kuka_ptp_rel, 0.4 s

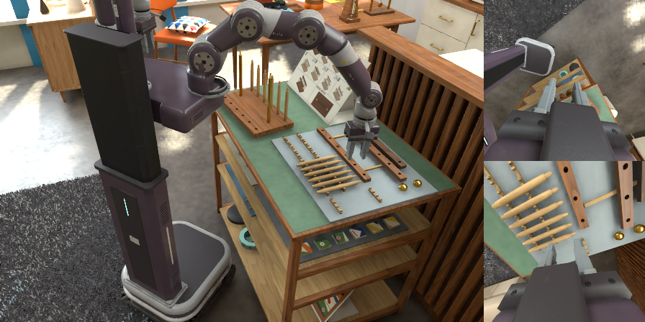R joints 67 50 33 57 0 40 -104, 260 -646 131, 0 1 -100, 60 -80 -1, 37. L joints 22 -2 28 125 1 28 74, 311 273 299, 0 1 -100, 99 13 0, 34. Torso joints 844. Base. Camera -808 -841 908, 67 40 -62, 51 -86 -1

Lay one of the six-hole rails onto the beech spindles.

R: PTP_REL {A1 0.00, A2 -0.20, A3 0.11, A4 0.17, A5 0.00, A6 -0.12, A7 0.00}
L: PTP_REL {A1 0.15, A2 0.00, A3 0.01, A4 0.01, A5 0.07, A6 -0.02, A7 -0.21}
SET_base({forward 0.7, left 0.6, turn_left 10.98})
